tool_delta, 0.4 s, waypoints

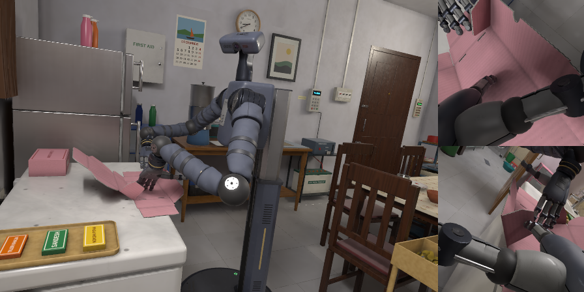R -284 418 1300, 7 98 -19, 34 -20 -92, 96, tips 122 1 32, 27 144 97, 4 154 102, -18 145 97, -39 125 83. L -207 420 1005, 1 97 -26, 41 -24 -88, 96, tips 122 -1 32, 25 -144 96, 2 -157 97, -18 -144 97, -39 -120 89. Base. Camera 1281, 2 19 98, 99 -10 0

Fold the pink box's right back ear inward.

R473432486500498511500t500500500i500500500m500500500r500500500l500500500 L504501507494501502500t500500499i501501501m507504504l500500498 B500500500
